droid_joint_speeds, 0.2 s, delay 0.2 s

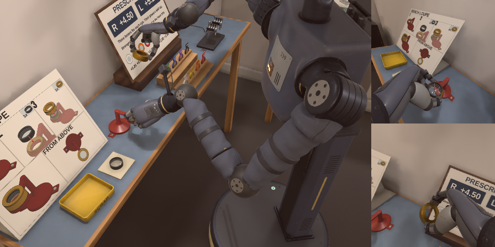R joints 110 82 -120 136 -152 65 -72, 500 -324 1010, 40 17 -90, 82 -51 27, 51, tips 14 12 124, 24 78 126, 6 79 126, -10 43 56, -22 42 51. L joints 29 1 -56 101 -14 -75 106, 541 -120 900, 36 -63 -69, -87 -49 0, 26, tips 15 -18 124, 15 -74 125, 6 -44 74, -10 -40 66, -21 -39 60. Torso joints 691. Base. Camera 481 792 1702, -9 -72 -69, -99 13 0

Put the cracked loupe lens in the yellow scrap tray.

[0.00, -0.01, 0.00, -0.01, 0.00, 0.00, 0.00, 0.62, 0.006, 0.000, -0.001, 0.000, 0.000, 0.000, 0.000, 0.000, 0.000, 0.000, 0.000, 0.000, 0.000, 0.000, 0.000, 0.18, 0.04, 0.11, 0.11, 0.21, -0.28, -0.09, 0.91, 0.001, -0.012, -0.001, 0.004, 0.008, 0.002, 0.000, 0.000, -0.012, 0.000, 0.000, -0.012, 0.004, -0.005, -0.012, -0.001, 0.000, 0.000, 0.00]
